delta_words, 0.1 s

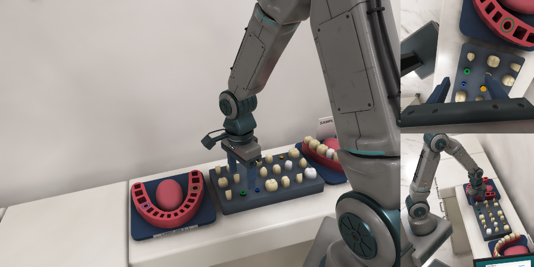R 53 524 622, 0 100 0, -50 0 87, 71. Base. Camera 627, -6 52 85, 99 11 0

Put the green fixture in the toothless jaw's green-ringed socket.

R down 27 tipaway 1 cw 1 close 34 B500500500
